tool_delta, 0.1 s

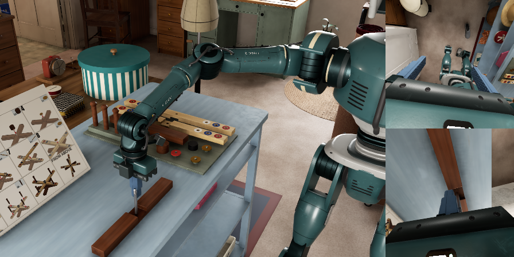R -138 691 845, -1 100 1, 84 1 -54, 0. L 520 339 664, 0 100 0, -82 0 57, 110. Base. Camera 1604, 1 50 87, 100 -2 0

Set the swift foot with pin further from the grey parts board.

R515513489500500497501 L501500501 B500500500
